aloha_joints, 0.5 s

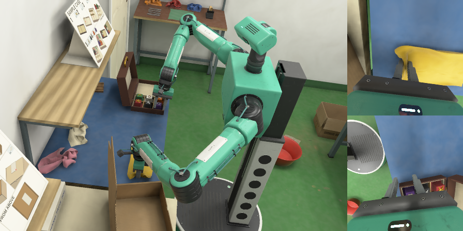R joints 102 47 -124 127 -104 59 -9, 455 -190 881, 10 9 -99, 100 1 10, 41. L joints 69 54 -95 111 71 -73 61, 504 256 793, 1 -3 -100, 2 -100 3, 14. Torso joints 639. Base. Camera 417 1350 2007, -3 -79 -61, -99 -6 13
[1.208, 0.934, -1.654, 1.929, 1.234, -1.273, 1.064, 0.12, 1.786, 0.823, -2.172, 2.216, -1.819, 1.030, -0.157, 0.37, 0.639, 0.000, 0.000, 0.000]

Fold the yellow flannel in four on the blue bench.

[1.203, 0.928, -1.653, 1.928, 1.235, -1.267, 1.061, 0.03, 1.787, 0.823, -2.172, 2.215, -1.817, 1.030, -0.158, 0.37, 0.639, 0.000, 0.000, 0.000]
